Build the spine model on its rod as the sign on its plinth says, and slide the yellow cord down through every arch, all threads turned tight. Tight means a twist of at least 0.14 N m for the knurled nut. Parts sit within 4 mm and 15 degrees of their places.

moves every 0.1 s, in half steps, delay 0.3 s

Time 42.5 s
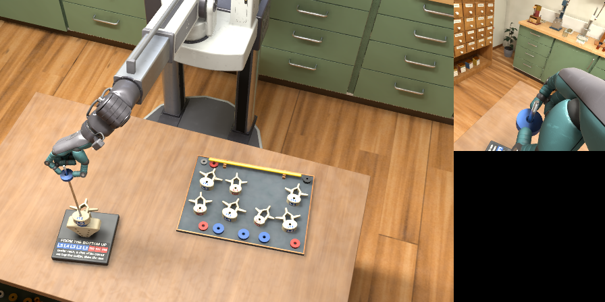C553 R405820466490590458401493510010t517526605i518568605m507534577r492530570l483531562e443785511

R498606501
R499602498
R499594498
R500582500
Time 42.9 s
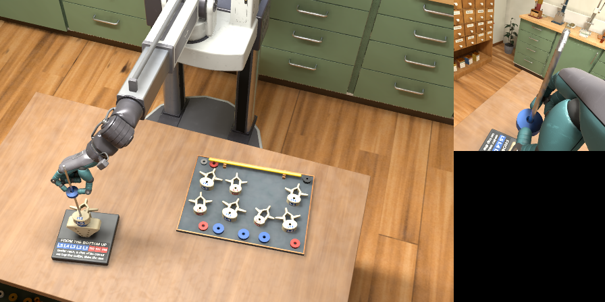C553 R405842466490590458401493510010t517526605i518568605m507534577r492530570l483531562e443803512

R498568501
R498550501
R497530499
R497516499
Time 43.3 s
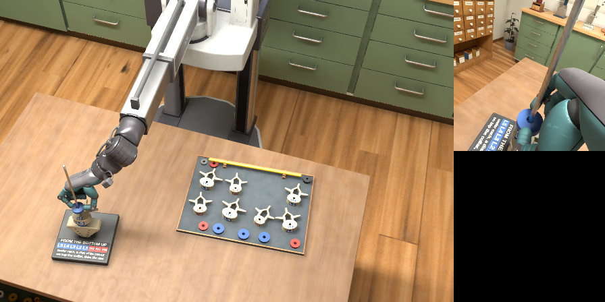C553 R405862466490590458401493511010t517526605i518568605m507534577r492530570l483531562e443820512

R498506501
hold
hold
hold
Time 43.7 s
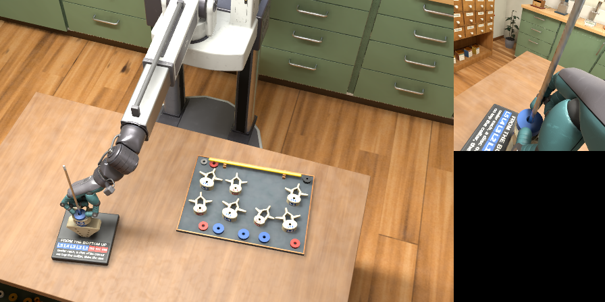C553 R405869466490590458401493510010t517526605i518568605m507534577r492530570l483531562e443827512

Rt499502499i500497500m500500501l501500502
Rt500497506i499505509m500500502r500500501
Rt499485514i497520515m500501503r500500503
Rt498471517i497531513m500501503r500500504l500500502
Rt495469511i498531507m500502508r499501506l500501504
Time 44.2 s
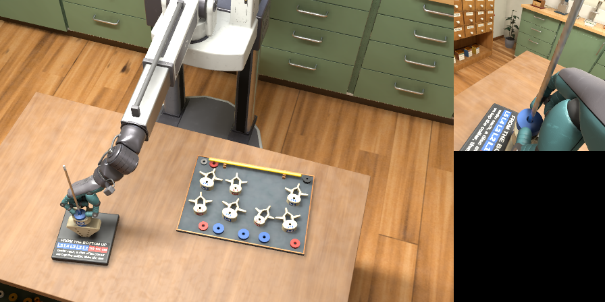C553 R405870466490590458401494511010t517526605i518568606m507534578r492530570l483531563e443827512

R498504497t498478504r499502504l499501505
Rt502489500i501508498r500502504l500502506
Rt503495500i501504499r500501502l500501502
Rt500498500l500501502
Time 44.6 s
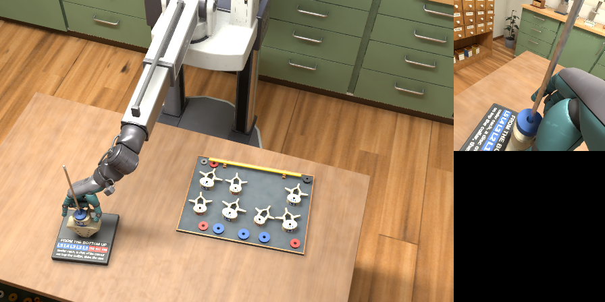C553 R405870466490590459401494511054t515497622i515597620m507535583r491530575l482531566e443827512

R499494503t498505500i500499501l500500502
R500482509t498509500i499494502l500500502
R502474524t499511500i499491503
R502472545t500511500i500490503
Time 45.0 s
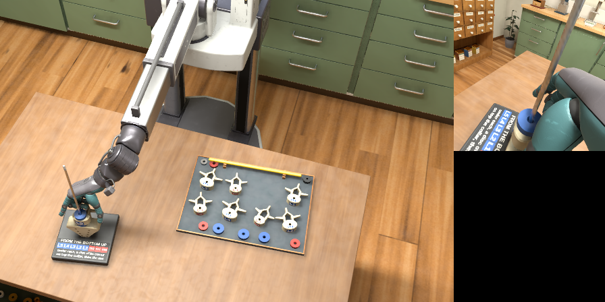C553 R405870466490590459401494510064t516490622i516603619m507536587r491532578l482532569e443827512

R524482555t500511500i500490502
R563496550t500502500i500498501
R591506536t500505500i500494501m500499497r500499497l501500498
R601510524502502499500t500499500i500499500m500501500r500500499l501500500
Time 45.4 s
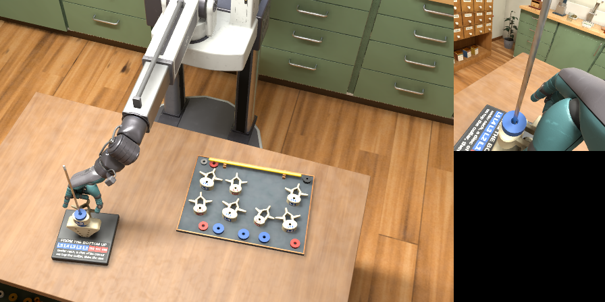C553 R406865473490590458401493511047t515503622i515593621m507536587r491532579l482532571e444823517

R606512516501506497500t500502500i500496501l500500501
R606512513501510497500t500501499i500498500m500501502
R607512511501512497500t500499500i500499500
R607512506502512496500t500504500i500495501m500499499r500499498l501500499
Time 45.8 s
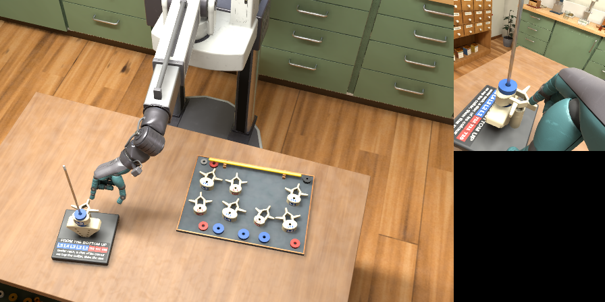C553 R425866480489590459401494511040t515507622i515588622m507536585r491531578l482532569e459823525

R606514504502514495500t500501500i500499500m499500500r500499500l501501500
R606512504502514495500t500502500
R606512504502514495500i500502500m500500501
R608514503502516496500l500500501
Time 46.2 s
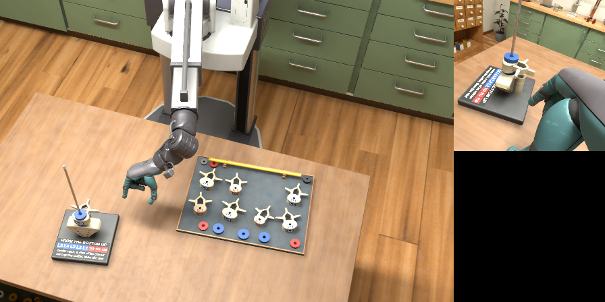C553 R448868482487591460402495520037t515508622i515585623m507536586r491531578l482532570e478825525

R608516503501516497500r500500499
R608518503500514496500
R606520504502514495500
R604522505502514495500
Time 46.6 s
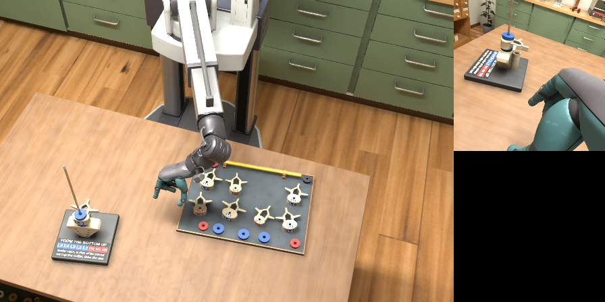C553 R470871483485591462405497531037t515509622i515586623m506536587r491531579l482532570e498826522

R604524505502512496500
R602528506502510496500
R593532505501506497500
R576534505
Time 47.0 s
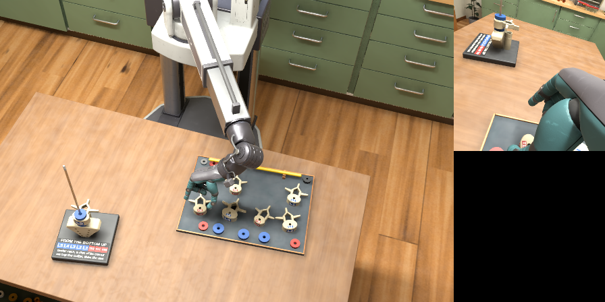C553 R493875484483592464408499540037t515509622i515586623m506536587r491531578l482532570e517829519

R558532504
R539526503
R519518501
hold
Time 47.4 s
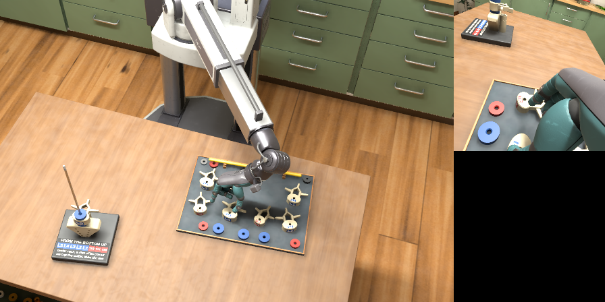C553 R511882486482592465410499544037t515509622i515586623m506536587r491531578l482532570e534834517

R500502500
hold
hold
R496510498t500501500i500498500
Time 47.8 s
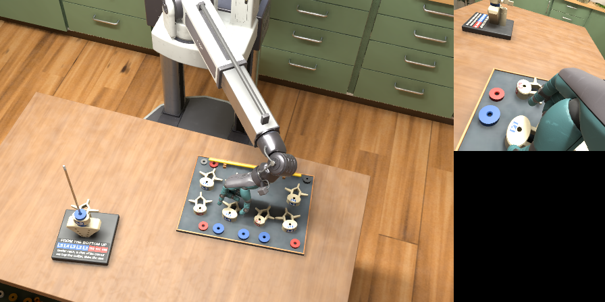C553 R515885486483592465410500543037t515509622i515586623m506536587r491531578l482532570e539838517

R495522496t500506500i500493501m500499497r500500498l501500499
R495530496t500501500i500499500m500500499r500500499l501500500
R496532498t500501500
R497526499m500501501
R497516499
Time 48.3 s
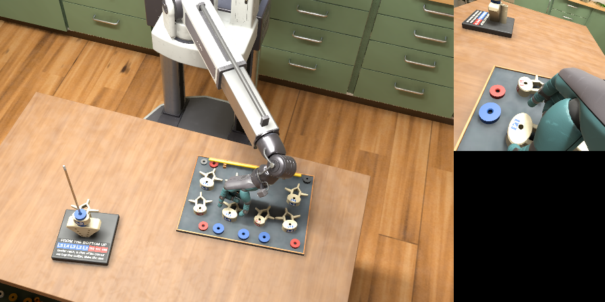C553 R515888486483592465410500543032t515512622i516582623m506536586r491531578l482532570e539840517

R499506498
hold
hold
hold
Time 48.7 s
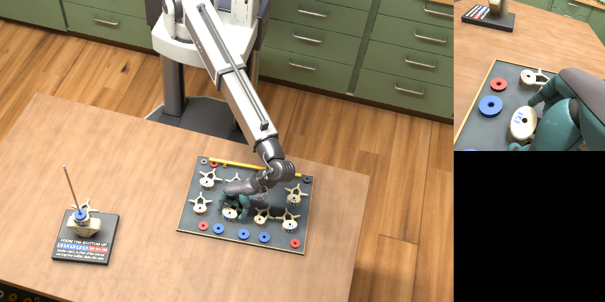C553 R515893485483592465410500543034t515512622i516584623m506536586r491531578l482532570e539844517

R497500499t500504500i500497500
Rt500506500i500496500
Rt500505500i500496500
Rt500502500i499495500
Ri499494500
Rt500498500i500499500
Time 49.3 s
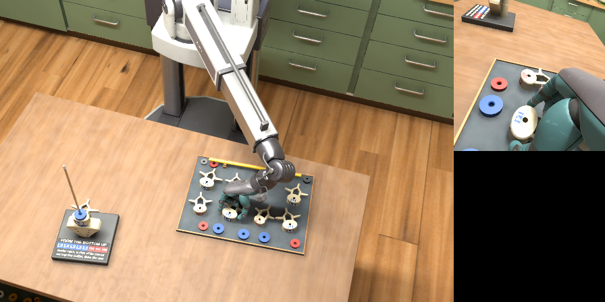C553 R515893485483592465410500543028t515515622i516581623m506536586r491531578l482532570e539844516

Rt500502499i500496500
Rt500508499i501493500m500498496r500499496l501500498
Rt501511498i501487499l501499496
Rm500498496r500499496l502499496
R497494499t501513498i501486499m500498496r500499496l502499496
R497482499m500498496r500499496l502500496
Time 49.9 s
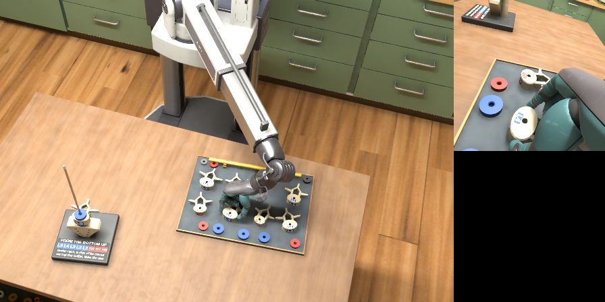C553 R515893485483592465410500543026t515516622i515578623m506536586r491531578l482532570e539844516

R500464496m500499496r500499496l501499496
R501448490m500499496r500499496l501499496
R504432475m500499496r500499496l500499496
R506422453500498500500m500499496r500499496
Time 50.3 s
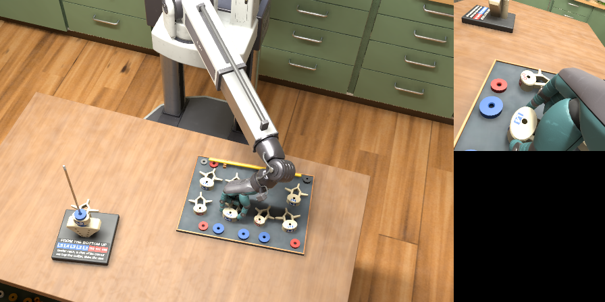C553 R515891485483592465410500543024t515516622i515576623m507533581r492530573l483531564e539843516

R494418441m500499496r500499496
R471418445500496500500m500499496r500500496l500501499
R446418457500494500500
R431420472500492500500m500500497r500500497l500501499
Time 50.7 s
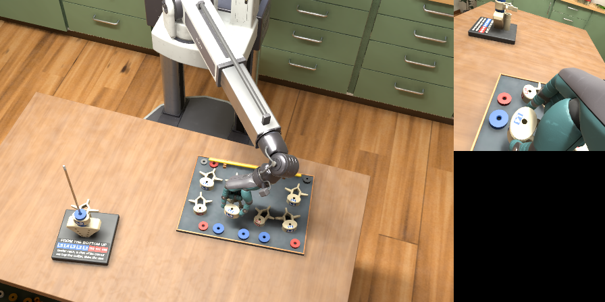C553 R516878480483592465410500543023t515516622i515576623m507532576r492528569l483530559e540832512

R421422483500492500500
R416426490500492500500m500501498r500500497
R413426492500490500500
R412428495500490500500
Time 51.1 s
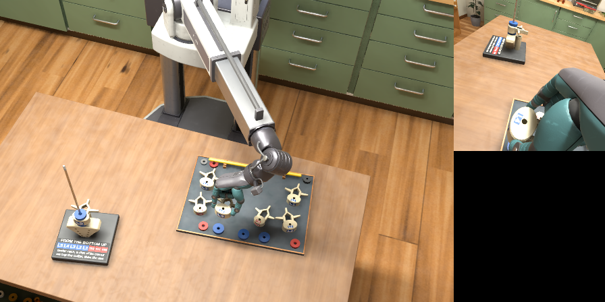C553 R507861471485592465408500539023t515516622i515576623m507531572r492528566l483531557e532817504

R413430496501490502500
R412430499501490502500
R410430500500490500500
R410432500500490500500
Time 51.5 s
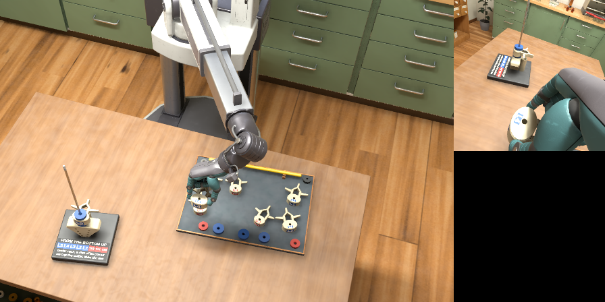C553 R489845469488593464406501533023t515516622i515576623m507532570r492528564l483531557e516803505

R409432501501490502500
R408432499501490502500
R408434499500490500500
R406436500500490500500
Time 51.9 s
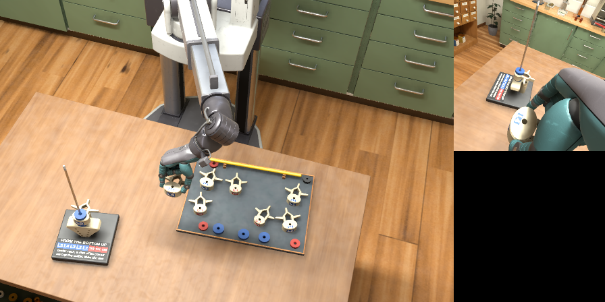C553 R471831470491593464403500526023t515516622i515576623m507532570r492528564l483531557e499791508

R406438500500490500500
R403442500500492500500
R402446498501492502500
R399446495501492502500
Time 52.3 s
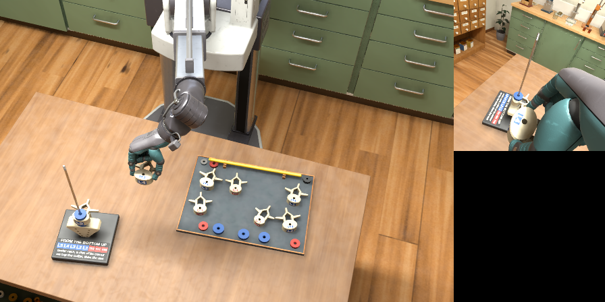C553 R452817470494593464402500518023t515516622i515576623m507532570r492528564l483531557e482779510

R398452494500494500500
R396460495500496500500
R400472494
R411484493
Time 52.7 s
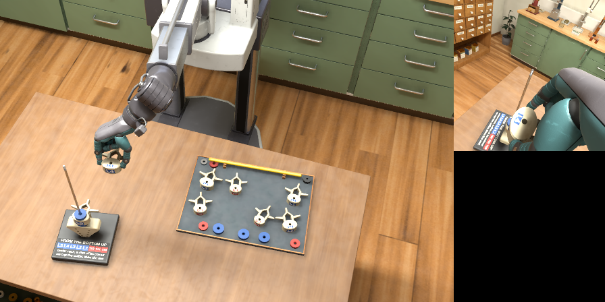C553 R432805470496593465401500512023t515516622i515576623m507532570r492528564l483531557e464768511

R431492491
R450500494
R469502494
hold
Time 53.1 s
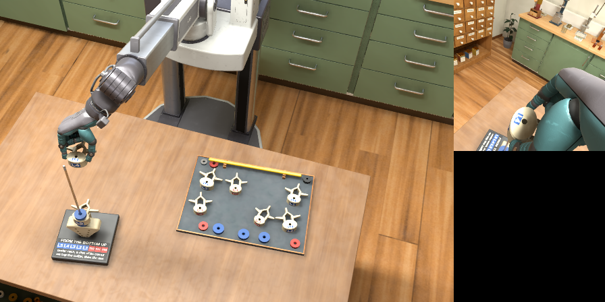C553 R412799469497593465400500510023t515516622i515576623m507532570r492528564l483531557e446762510

hold
R498500501
hold
R498504501500498500500
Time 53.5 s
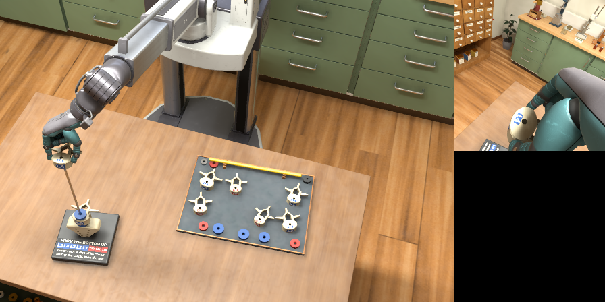C553 R405799467497593464400500510023t515516622i515576623m507532570r492528564l483531557e440762509

R497510502499494503500
R497512502499492503500
R498510501
R497510499
R497512499
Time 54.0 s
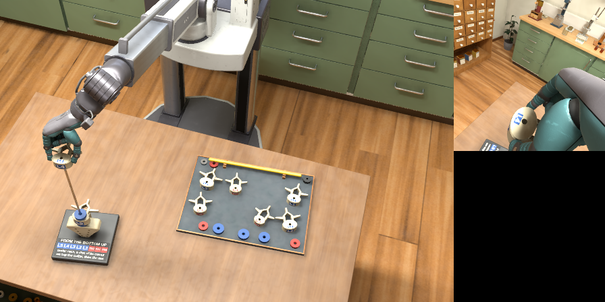C553 R405800468496593464400499508023t515516622i515576623m507532570r492528564l483531557e440764510

R497512499
R498514501
R498520501
R498530501
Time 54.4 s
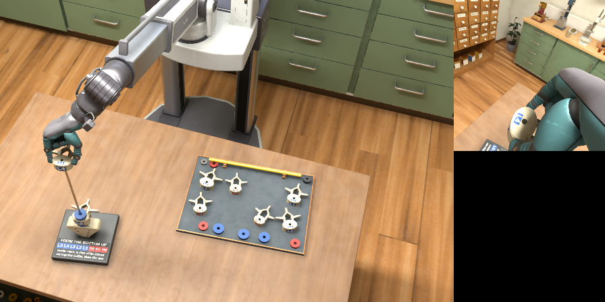C553 R405802468497593464400499506023t515516622i515576623m507532570r492528564l483531557e440766510

R499546498
R499562498
R497576499
R498590501
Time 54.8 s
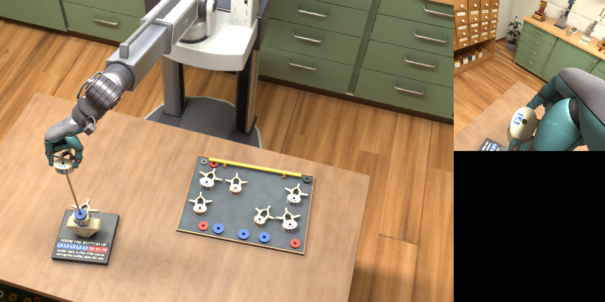C553 R405806468497593464400499506023t515516622i515576623m507532570r492528564l483531557e440770511

R498598501
R498602501
R497600499
R499600498
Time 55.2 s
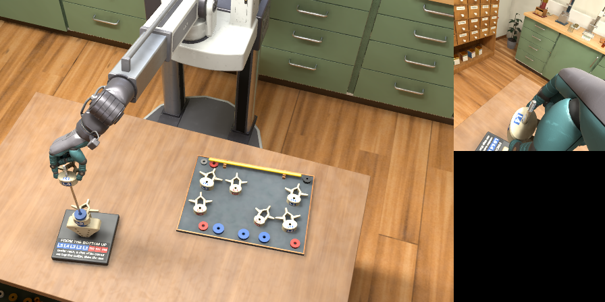C553 R405822468497593464400499506023t515516622i515576623m507532570r492528564l483531557e440783511

R500594500
R498586501
R498572501
R498556501
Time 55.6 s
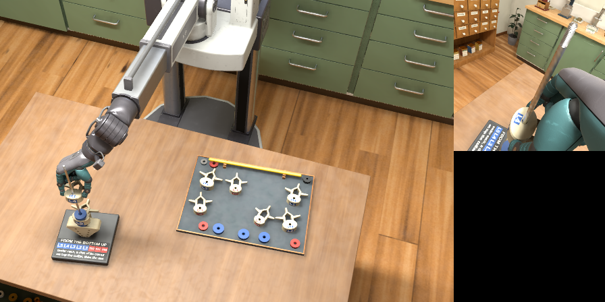C553 R405843468497593464400499506023t515516622i515576623m507532570r492528564l483531557e440802512

R498538501
R497522499
R499510498
hold
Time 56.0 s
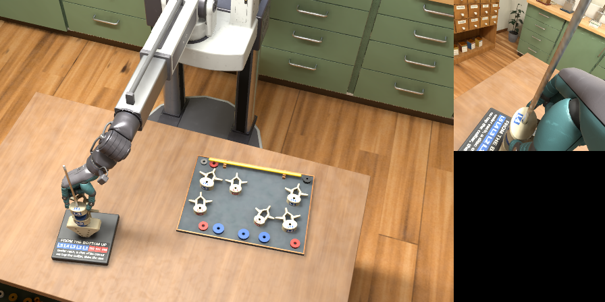C553 R405859468496593464400499506023t515516622i515576623m507532570r492528564l483531557e440815512

hold
hold
Rt500507499i501494499r500500499
Rt499500500i500499500r500500499
